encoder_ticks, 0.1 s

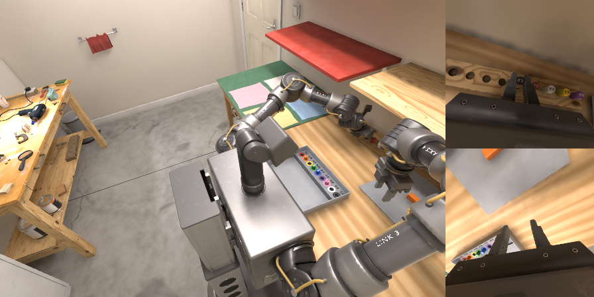R joints 137 9 -123 106 -54 39 -154, 475 -90 147, 0 0 -100, -34 -94 0, 44. L joints 107 25 -117 87 -51 -25 -27, 746 222 53, 72 4 -69, 6 -100 0, 14. Torso joints 552. Base. Camera -78 -355 860, 13 71 -70, 93 -33 -16
3611,2151,652,3257,1436,2486,297,44,3267,2331,720,3036,1465,1760,1738,14,552,0,0,2048

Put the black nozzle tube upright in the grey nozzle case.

3612,2150,652,3257,1436,2487,296,44,3287,2339,717,3060,1462,1775,1740,10,552,0,0,2048
